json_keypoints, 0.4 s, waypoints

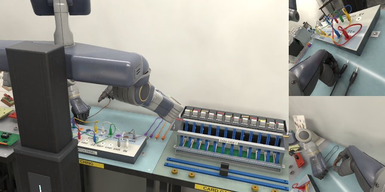R 528 126 134, -42 64 -64, 89 43 -16, 0, tips 14 35 124, 16 55 125, 6 45 63, -10 43 56, -22 42 51. L 457 225 -4, 0 0 -100, 51 86 0, 0, tips 17 -38 106, 19 -51 108, 7 -43 66, -10 -40 59, -22 -41 54. Base. Camera -829 -551 787, 88 28 -39, 31 -95 1
{"right": {"points": [578.2, 49.7, 210.9, 518.6, 122.1, 135.4, 536.5, 130.8, 132.2], "thumb": [14.2, 34.8, 124.4], "index": [16.2, 54.5, 125.3], "middle": [6.4, 45.4, 63.3], "ring": [-9.7, 43.0, 56.5], "little": [-22.0, 41.9, 51.1]}, "left": {"points": [457.0, 224.9, 116.4, 462.3, 233.3, -3.6, 452.0, 216.1, -3.6], "thumb": [17.4, -37.8, 106.0], "index": [19.2, -51.2, 107.8], "middle": [6.9, -43.5, 66.2], "ring": [-9.5, -39.9, 58.6], "little": [-21.5, -40.5, 53.5]}, "base": [0.0, 0.0, 0.000]}

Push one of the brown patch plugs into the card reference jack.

{"right": {"points": [578.5, 49.7, 211.3, 518.7, 121.6, 135.4, 536.8, 130.5, 132.2], "thumb": [18.3, 64.4, 111.4], "index": [22.1, 26.9, 111.3], "middle": [6.4, 44.5, 63.9], "ring": [-10.6, 42.7, 56.9], "little": [-21.7, 41.9, 51.0]}, "left": {"points": [457.4, 224.6, 116.1, 462.4, 233.2, -3.9, 452.4, 215.9, -3.9], "thumb": [17.6, -42.7, 104.0], "index": [20.2, -45.7, 104.8], "middle": [6.9, -44.5, 62.9], "ring": [-10.1, -43.4, 55.4], "little": [-21.5, -41.4, 51.7]}}
